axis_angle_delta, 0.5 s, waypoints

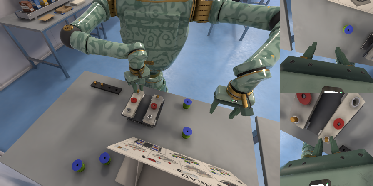R 388 -8 121, 1 0 -100, 65 -76 0, 24. L 479 360 167, 1 1 -100, -13 -99 -1, 62. Base. Camera 855 129 655, -63 -17 -76, -24 97 -3

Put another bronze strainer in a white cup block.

right position: -1.5 -4.7 2.7; rotation: 0.36 -0.91 0.22 0.2; gripper: 2.7
left position: 0.0 0.0 0.0
base: 0.0 0.0 0.0
